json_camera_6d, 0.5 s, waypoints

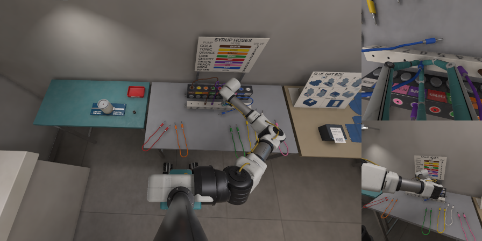R 364 -134 1220, 15 28 95, -88 -39 26, 10, tips 0 -12 198, 9 4 198, -11 6 199. Base. Head 0 68. Camera 1144, 0 -37 -93
{"arm": {"position": [0.364, -0.134, 1.220], "rotation": [-0.445, 0.876, -0.184, -0.882, -0.394, 0.258], "gripper": 0.010, "thumb": [0.000, -0.012, 0.198], "index": [0.009, 0.004, 0.198], "middle": [-0.011, 0.006, 0.199]}, "base": [0.000, 0.000, 0.000], "head": [0.001, 1.186]}

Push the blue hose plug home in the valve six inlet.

{"arm": {"position": [0.364, -0.139, 1.205], "rotation": [-0.444, 0.876, -0.189, -0.883, -0.392, 0.257], "gripper": 0.027, "thumb": [0.000, -0.023, 0.198], "index": [0.020, 0.011, 0.198], "middle": [-0.020, 0.011, 0.199]}, "base": [0.000, 0.000, 0.000], "head": [0.002, 1.186]}
